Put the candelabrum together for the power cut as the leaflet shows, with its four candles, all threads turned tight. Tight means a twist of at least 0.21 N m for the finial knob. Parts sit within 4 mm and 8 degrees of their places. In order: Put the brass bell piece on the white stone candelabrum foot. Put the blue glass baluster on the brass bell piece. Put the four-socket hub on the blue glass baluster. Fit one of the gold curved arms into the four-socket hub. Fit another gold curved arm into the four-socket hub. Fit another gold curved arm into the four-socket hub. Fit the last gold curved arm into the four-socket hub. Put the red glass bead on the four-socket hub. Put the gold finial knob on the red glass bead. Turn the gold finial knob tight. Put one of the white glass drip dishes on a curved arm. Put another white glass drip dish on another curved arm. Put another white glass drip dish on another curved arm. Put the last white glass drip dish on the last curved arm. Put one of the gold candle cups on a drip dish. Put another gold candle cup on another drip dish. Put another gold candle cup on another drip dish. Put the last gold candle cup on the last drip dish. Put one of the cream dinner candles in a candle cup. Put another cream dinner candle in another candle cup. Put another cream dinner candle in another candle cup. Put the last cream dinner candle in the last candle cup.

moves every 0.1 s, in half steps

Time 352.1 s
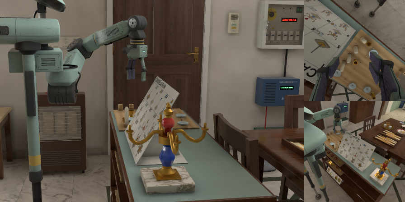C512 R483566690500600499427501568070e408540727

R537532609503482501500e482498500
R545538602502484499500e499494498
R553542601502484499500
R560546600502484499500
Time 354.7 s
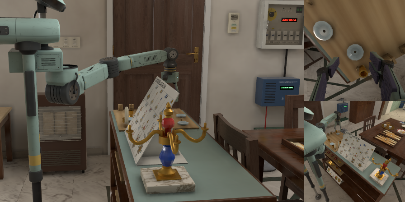C512 R525606766501600500409501541070e447559723

R498520501501498502500
R498544501
R500560500501498502500
R500560500
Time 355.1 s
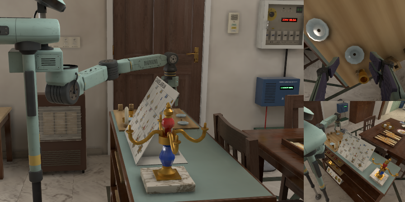C512 R525614766500600500408500540069e446563724

R500548500
R499528498
R500512500
R500504500
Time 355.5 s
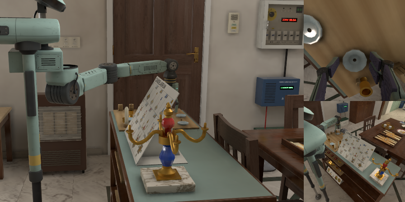C512 R525621766500600500408500540070e445566725

hold
hold
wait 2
R498500501
hold
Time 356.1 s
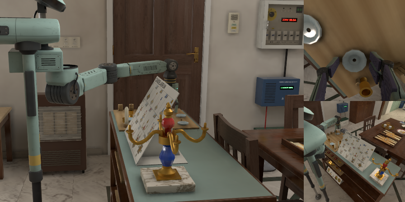C512 R525622766500600500408500540070e445567725

hold
hold
R500500500500500500477
hold
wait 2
